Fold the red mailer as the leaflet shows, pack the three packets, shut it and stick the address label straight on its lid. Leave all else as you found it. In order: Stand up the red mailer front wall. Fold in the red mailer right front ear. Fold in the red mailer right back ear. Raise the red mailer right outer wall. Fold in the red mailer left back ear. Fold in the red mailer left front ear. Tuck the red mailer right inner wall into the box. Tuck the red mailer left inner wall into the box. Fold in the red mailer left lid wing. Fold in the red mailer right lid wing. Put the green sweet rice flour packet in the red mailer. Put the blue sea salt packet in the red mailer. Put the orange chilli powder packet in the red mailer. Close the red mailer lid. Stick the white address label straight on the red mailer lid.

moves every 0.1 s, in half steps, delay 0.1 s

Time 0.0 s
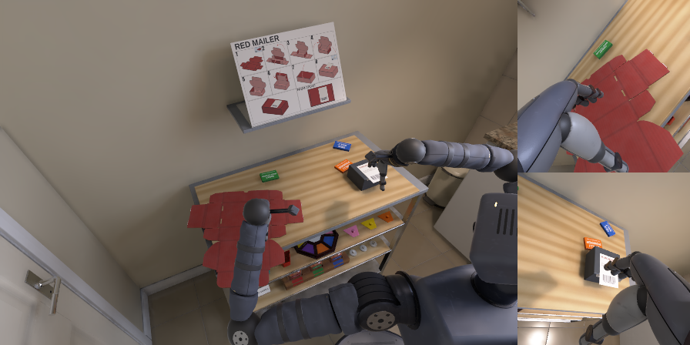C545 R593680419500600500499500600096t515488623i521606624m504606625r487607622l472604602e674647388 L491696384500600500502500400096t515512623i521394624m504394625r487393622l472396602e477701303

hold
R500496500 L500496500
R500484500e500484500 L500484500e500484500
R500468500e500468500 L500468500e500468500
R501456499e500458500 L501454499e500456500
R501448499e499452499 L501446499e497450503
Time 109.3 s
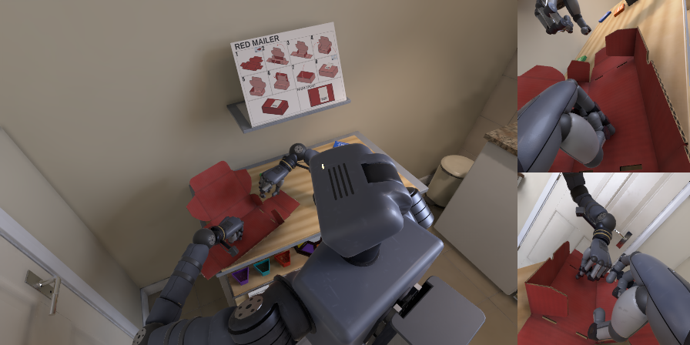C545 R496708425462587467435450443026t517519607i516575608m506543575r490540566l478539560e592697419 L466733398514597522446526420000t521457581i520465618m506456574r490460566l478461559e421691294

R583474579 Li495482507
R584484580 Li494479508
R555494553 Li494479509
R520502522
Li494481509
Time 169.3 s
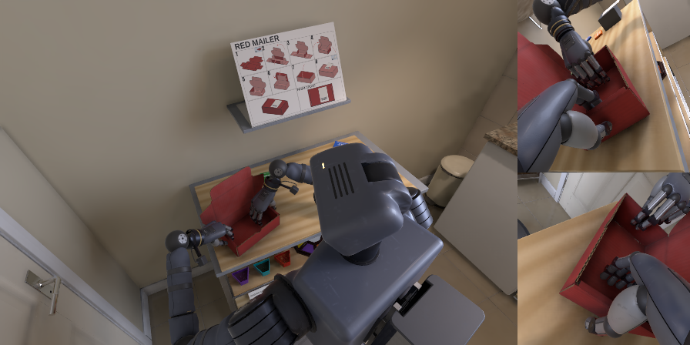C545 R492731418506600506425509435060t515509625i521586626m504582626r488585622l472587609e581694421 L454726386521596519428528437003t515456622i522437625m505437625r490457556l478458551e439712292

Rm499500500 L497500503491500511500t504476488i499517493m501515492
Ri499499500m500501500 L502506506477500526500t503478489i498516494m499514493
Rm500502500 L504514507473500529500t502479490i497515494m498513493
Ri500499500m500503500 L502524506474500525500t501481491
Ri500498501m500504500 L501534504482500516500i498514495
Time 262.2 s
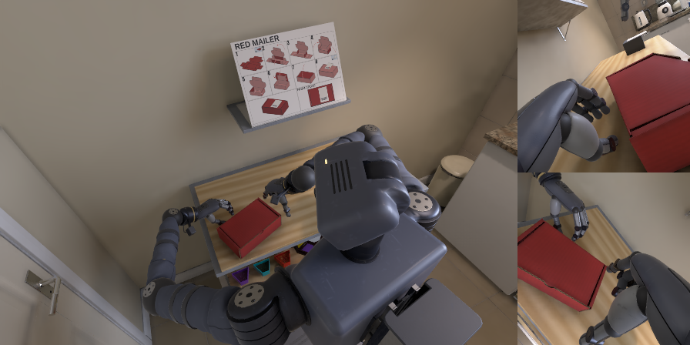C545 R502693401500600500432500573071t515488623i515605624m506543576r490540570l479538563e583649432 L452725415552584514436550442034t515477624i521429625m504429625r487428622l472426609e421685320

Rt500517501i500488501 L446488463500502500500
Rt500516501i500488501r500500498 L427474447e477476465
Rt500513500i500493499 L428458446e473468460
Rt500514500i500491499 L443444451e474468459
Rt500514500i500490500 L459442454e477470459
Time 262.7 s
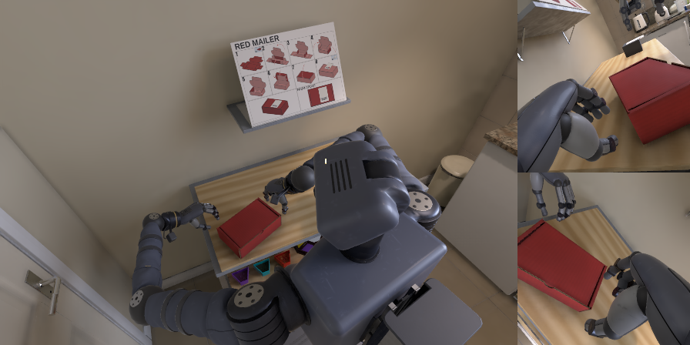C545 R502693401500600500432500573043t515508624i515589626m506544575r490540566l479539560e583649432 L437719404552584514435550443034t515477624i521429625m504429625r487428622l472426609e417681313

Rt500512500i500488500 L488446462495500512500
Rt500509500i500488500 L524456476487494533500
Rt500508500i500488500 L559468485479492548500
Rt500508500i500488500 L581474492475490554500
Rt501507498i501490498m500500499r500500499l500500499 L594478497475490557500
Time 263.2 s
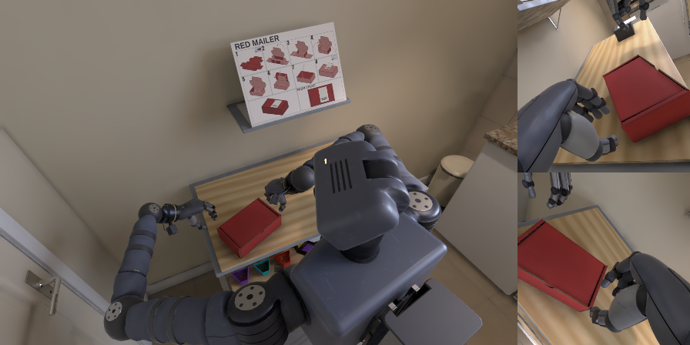C545 R502693401500600500432500573017t515525624i515571626m506543574r490540566l479539560e583649432 L441707396528596506428525436034t515478624i521429625m504429625r487428622l472426609e410670302

Rt500501500i500497500m500500499r500500499l501500500 L597480497478490557500
Rt501505499i501493498l501500500 L574486499483490544500
Rt502517495i503482494m500500497r500501498l500501498 L535492501493494522500
Rt500501500i500498500m500500501r500500501l500501500
Rt500507498i500494498m500500499r500500499l500500499
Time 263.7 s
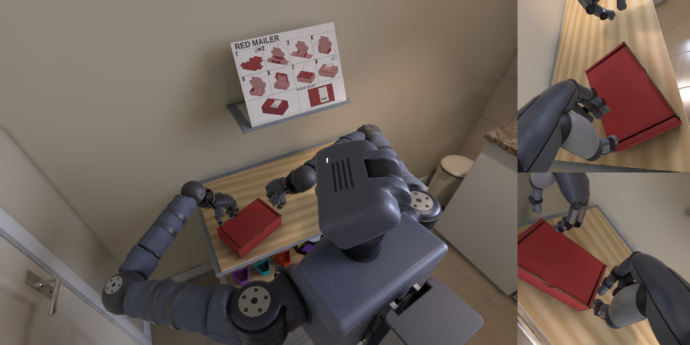C545 R502693401500600500432500573000t516539621i518553622m506543572r490541565l479540558e583649432 L457704396492599493430489429034t515478624i521429625m504428625r487428622l472426609e410659311

Rt499490503i498511503m500500502r500500501l500499501
hold
Rr500500501
R500500500500498500500i499503501
R499500496499496499500
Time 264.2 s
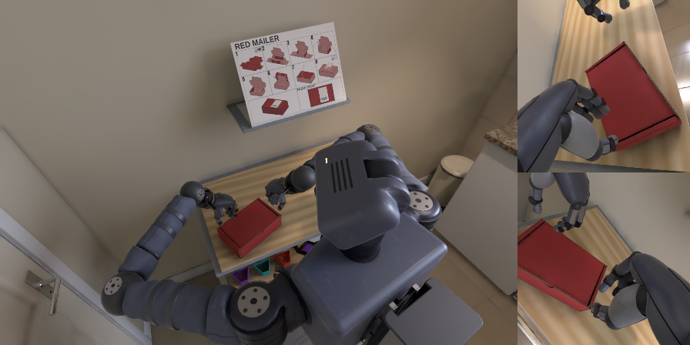C545 R502693401500600500432500573009t515530624i516564625m506543574r490540566l478539559e583649432 L456704395492599493430490429034t515477624i521429625m504428625r487428622l472426609e410659311

R496502493496492498500e503512500
R495502488493488498500e501524499 Le500492503
R494502484493486498500e500530500
R494502481492482499500e504532499
R493504477489476499500e504538496
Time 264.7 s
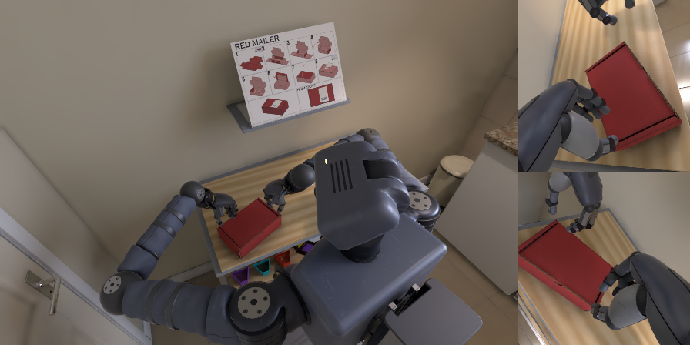C545 R501693398502600495425504566010t515529624i515564625m506543574r490540566l478539559e583652432 L456704395492599493430490429034t515477624i521429625m504428625r487428622l472426609e409658311

R490502477487472501500e505544493
R490500477487470501500e505550493
R491496478487468503500e508554491
R493496480485464508500e515562487
R493494483487462512500e519570483
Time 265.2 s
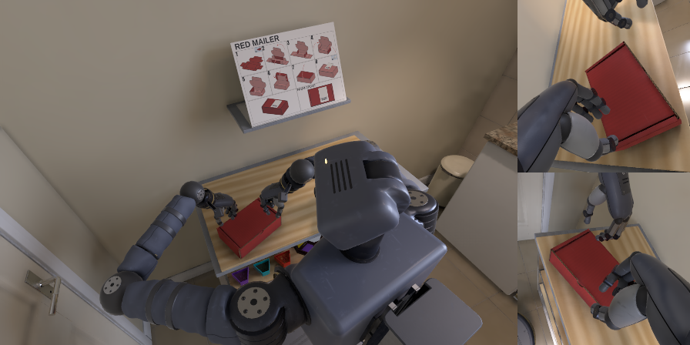C545 R498693391503599485410509542010t515529624i515564625m506543574r490540566l478539559e585664431 L456704395493599493430490429034t515478624i521429625m504429625r487428622l472426609e409658311

R492492488488462516500e518568478
R495490494489464521500e521570473
R497490503490466525500e527574468
R501490513491466529500e531574462
R504490523495470534500e534572457
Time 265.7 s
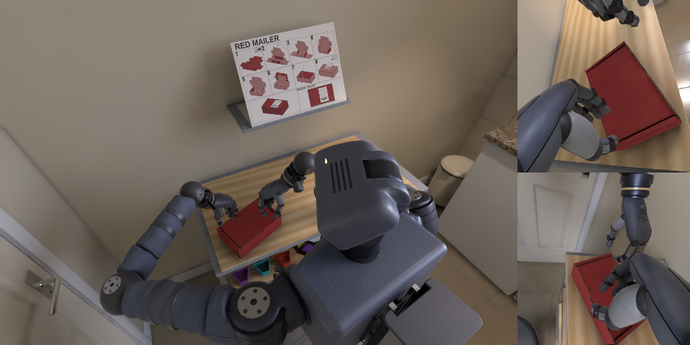C545 R496691389494597475401497513010t515529624i515564625m506543574r490540566l478539559e590683424 L456704395493599493430490429034t515478624i521429625m504428625r487428622l472426609e409658311

R506492534499476538500e537570451
R512498543503480540500e540568446
R521502554507486542500e543564440
R529506563512492543500e548560436
R537514572516500542500e549554432
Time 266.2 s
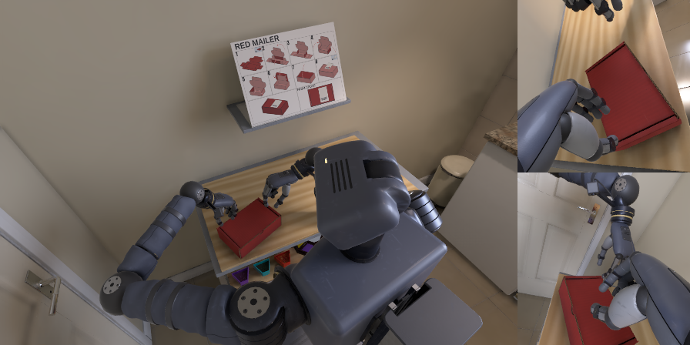C545 R498689399467590471407463492010t515529624i515564625m506543574r490540566l478539559e600701411 L456704395493599493430490429034t515478624i521429625m504428625r487428622l472426609e409658311

R546520579522506540500e553548427
R557526586526512536500e554540425
R571532589531520532500e557532423
R585536590532524527500e559526419
R598540590534530521500
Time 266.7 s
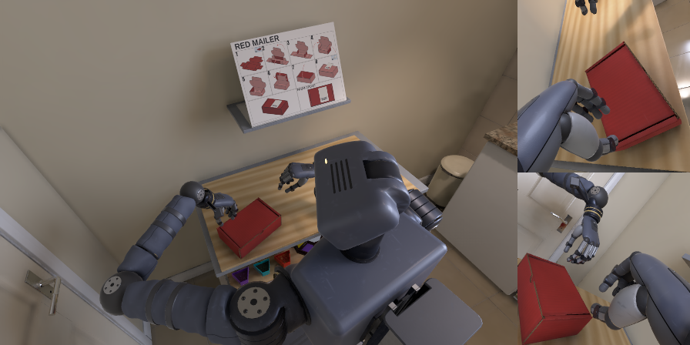C545 R513695424434575497426434487010t515529624i515564625m506543574r490540566l478539559e614713391 L456704395493599493430490429034t515478624i521429625m504429625r487428622l472426609e409658311

R610540585530534513500
R622540574524536509500e552506417
R629534562515538508500e548502415
R632528546502540511500e539500415
R628518531490542516500e531498411
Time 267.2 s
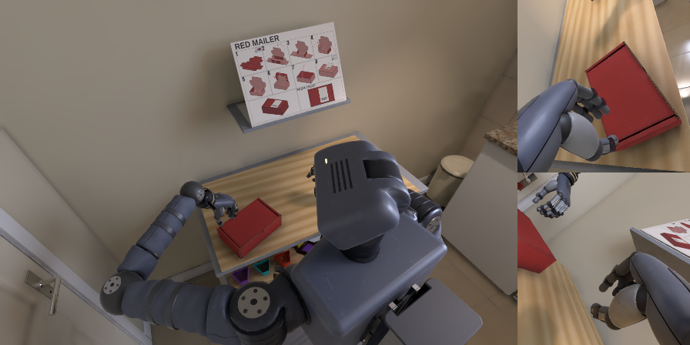C545 R545704445431564534431428497010t515529624i515564625m506543574r490540566l478539559e628716369 L456704395493599493430490429034t515478624i521429625m504429625r487428622l472426609e409658311

R627512516483542520500e522496411
R627506505480540523500e518494412
R626502498480538523500e514490416
R624500492482536522500e512484420
R620498487485534519500e510482427
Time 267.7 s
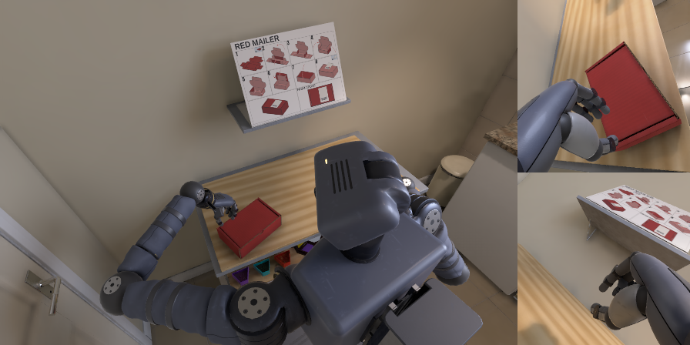C545 R577707448435558548448419528010t515529624i515564625m506543574r490540566l478539559e635715345 L456704395493599493430490429034t515477624i521429625m504429625r487428622l472426609e409658311

R611496484488532516500e508482434
R599492482489528512500e506480441
R588492481492526509500e506480449
R576490481495522507500e506482455
R563492481497518505500e505484463
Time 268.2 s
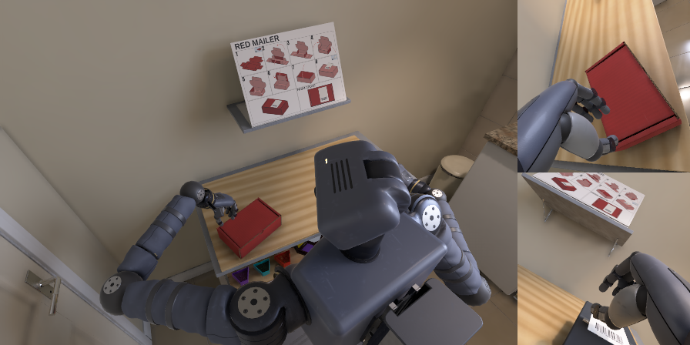C545 R606705444443556560470418548010t515529624i515564625m506543574r490540566l478539559e637709329 L456704395493599493430490429034t515478624i521429625m504429625r487428622l472426609e409658311

R551492485496514504500e502486472
R536494489497510503500e500490482
R522496494499506501500e501494489
Re500498494
hold
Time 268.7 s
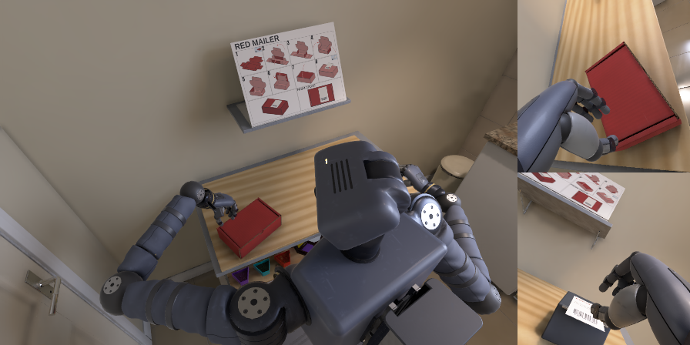C545 R619703441448556565479418554010t515529624i515564625m506543574r490540566l478539559e638706322 L456704395493599493430490429034t515478624i521429625m504429625r487428622l472426609e409658311

hold
hold
hold
R497498500
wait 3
R500526506
R498552513
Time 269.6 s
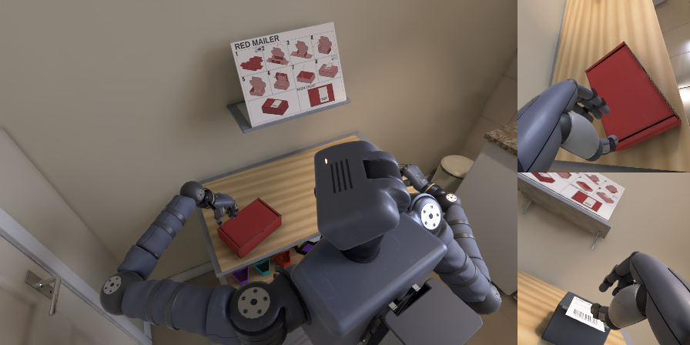C545 R618703441448556565479418554010t515529624i515564625m506543574r490540566l478539559e638706322 L456704395493599493430490429034t515478624i521429625m504428625r487428622l472426609e409658311

R495558518e478526520
R493550519e483520520
R493532522e493514522
R490516525e500510524
R488504529e504506526
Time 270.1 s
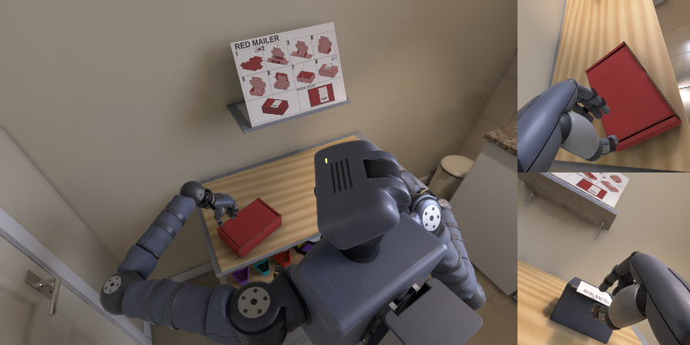C545 R617715446448556565479418554010t515529624i515564625m506543574r490540566l478539559e633712327 L456704395493599493430490429034t515478624i521429625m504428625r487428622l472426609e409658311

R490504528e503504524
R495502518e503502516
Re501500504
hold
hold
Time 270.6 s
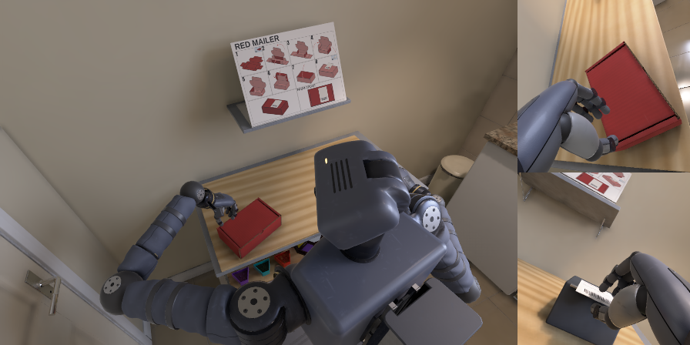C545 R615716451448556565479418554010t515529624i515564625m506543574r490540566l478539559e634713331 L456704396493599493430490429034t515478624i521429625m504429625r487428622l472426609e409658311

Rt500505500i501496500
Rt500506500i501495500
hold
Rt500505500i500495500
Rt500504500i500495500
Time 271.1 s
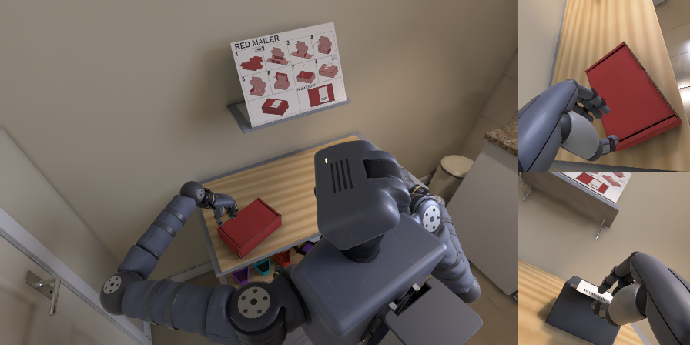C545 R615716451448556565479418554002t515534624i516560625m506543574r490540566l478539559e634712331 L456704395493599493430490429034t515477624i521429625m504429625r487428622l472426609e409658311

Rt499504500i500495500
Rt500505500i501495500
Rt500505500i501495500
Rt500502499i500497499
Rt501505498i501493497m500500498r500500499l501500499
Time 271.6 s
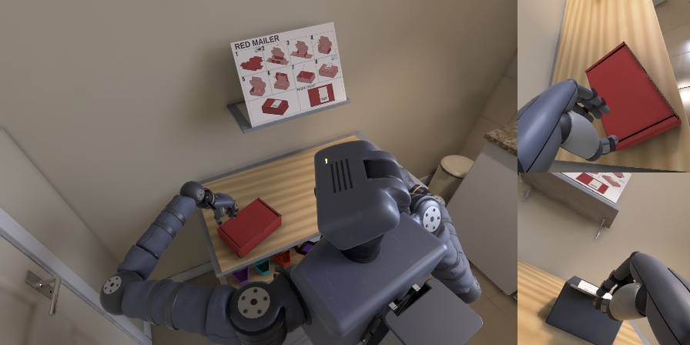C545 R615716451448556565479418554000t515539625i516555626m506543574r490540566l478539559e634712331 L456704395493599493430490429034t515478624i521429625m504429625r487428622l472426609e409658311

Rt501506497i502491496m500500497r500500497l501501497
Rt501507498m500500497
Rm500500497r500500497l501500497
Rm500500497r500500497l500500498
Rm500500497l500500498
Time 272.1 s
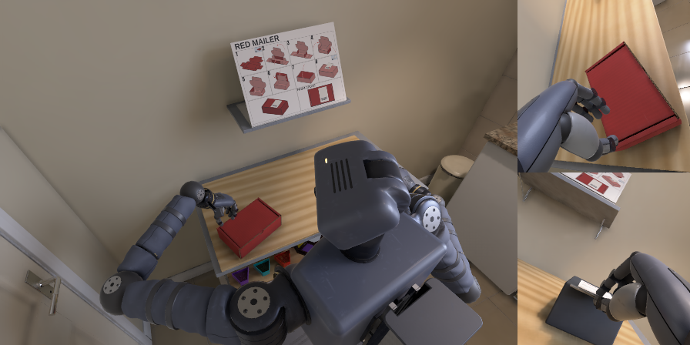C545 R615716451448556565479418554000t515541624i517554626m506544571r490540563l479540556e634712331 L456704395493599493430490429034t515478624i521429625m504429625r487428622l472426609e409658311

Rm500500497r500500497l500500498
hold
R499498499t500505498m500500497r500501498l500501498
R499490501
R497478503
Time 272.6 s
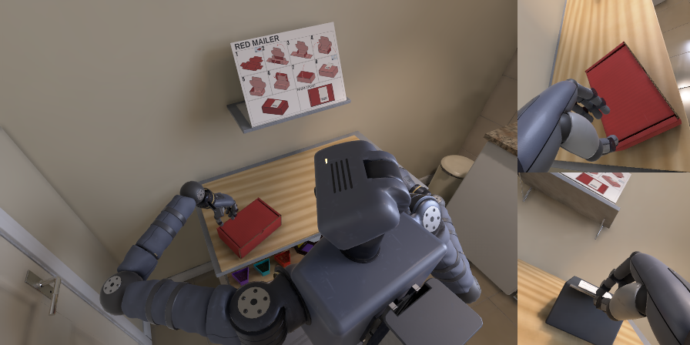C545 R615716451448556565479418554000t515541624i517554626m506544566r490540559l479540553e634712331 L456704395493599493430490429034t515478624i521429625m504429625r487428622l472426609e409658311

R495464507m500501499r500501499l500501499
R495452510
R493444514e535476512
R495440515e539470514
R496430514e543464515
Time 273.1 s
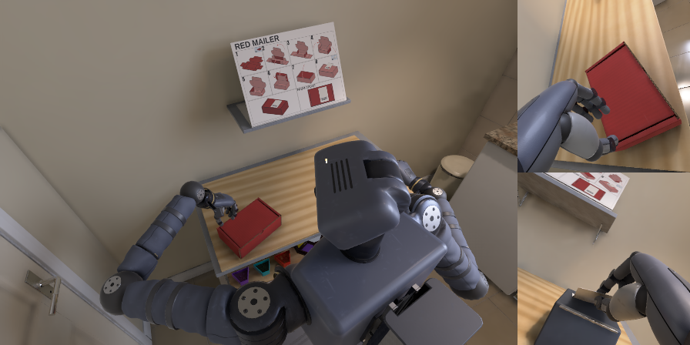C545 R614706453448556565479418554000t515541624i517552625m506545564r490542558l478541552e639709333 L456704395493599493430490429034t515478624i521429625m504428625r487428622l472426609e409658311

R496428511e543460513
R497452505t502506498i500493498r499501500e528472507
Re507492502
R500498500
R500500500
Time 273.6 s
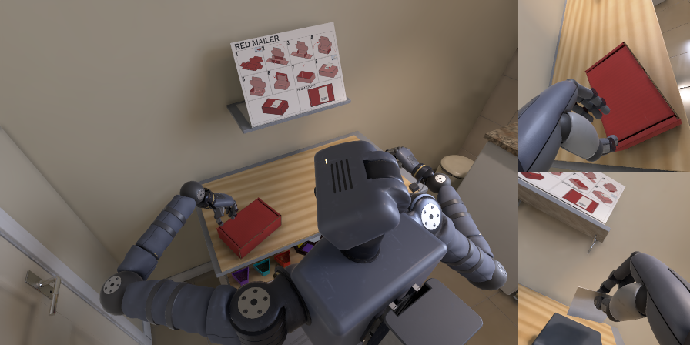C545 R613693456448556565479418554000t515541624i517552625m506545564r490542557l478541552e648701336 L456704395493599493430490429034t515478624i521429625m504428625r487428622l472426609e409658311

R493500501 L500502500
R455496510493498493500 L500510500
R421492519487496488500e574408541 L500518500
R428494515488496489500 L500514500
R456500507492496494500
